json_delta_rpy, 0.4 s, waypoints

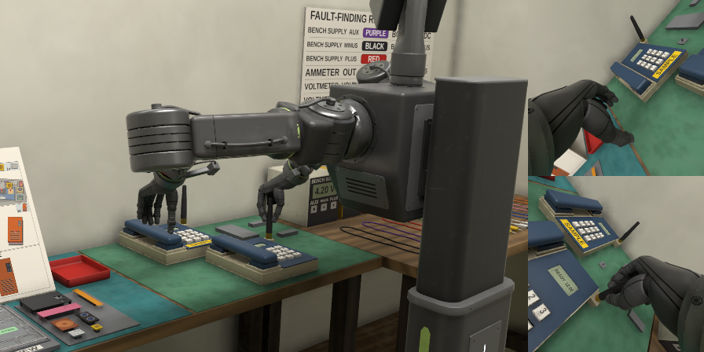R 427 -27 82, 2 1 -100, 97 25 2, 9, tips 12 28 105, 20 50 106, 5 49 105, -9 35 49, -18 34 44. L 425 289 117, 0 0 -100, -99 17 0, 60, tips 12 -3 105, 17 -75 105, 4 -76 106, -11 -76 102, -22 -76 91. Base. Camera -717 1119 526, 70 -68 -21, -69 -72 5

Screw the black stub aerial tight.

{"right": {"position": {"x": 0.2, "y": -1.9, "z": 0.4}, "rotation": {"roll": 0.0, "pitch": -0.4, "yaw": 44.6}, "grip": 0.20, "thumb": {"thumb_x": 0.0, "thumb_y": -3.5, "thumb_z": 0.0}, "index": {"index_x": 0.0, "index_y": 3.8, "index_z": 0.0}, "middle": {"middle_x": 0.0, "middle_y": 3.9, "middle_z": 0.0}, "ring": {"ring_x": 0.0, "ring_y": -0.8, "ring_z": 2.2}, "little": {"little_x": 0.0, "little_y": 0.1, "little_z": 1.1}}, "left": {"position": {"x": -0.1, "y": -0.5, "z": 0.1}, "thumb": {"thumb_x": 0.1, "thumb_y": -0.2, "thumb_z": 0.0}, "index": {"index_x": 0.0, "index_y": 0.1, "index_z": -0.1}, "middle": {"middle_x": 0.0, "middle_y": -0.2, "middle_z": 0.0}, "ring": {"ring_x": 0.0, "ring_y": -0.4, "ring_z": -0.1}, "little": {"little_x": -0.1, "little_y": -1.2, "little_z": -0.1}}, "base": {"forward": 0.1, "left": -0.1, "turn_left": 0.0}}
